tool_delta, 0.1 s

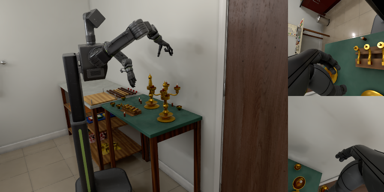R 139 212 1693, 0 100 0, 95 0 31, 81, tips 13 -11 103, 20 89 104, 5 90 105, -8 34 56, -18 33 50. L -114 466 1858, 40 91 13, 9 -18 98, 32, tips 12 -18 104, 20 -62 105, 5 -62 105, -8 -34 56, -18 -33 50. Base. Camera 695, -2 29 96, 100 6 0

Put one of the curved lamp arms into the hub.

R500500500t500500500i500500500m500500500r500500500l500500500 L527483520497497478500t500500500i500500500m500500500r500500500l500501500 B500500500
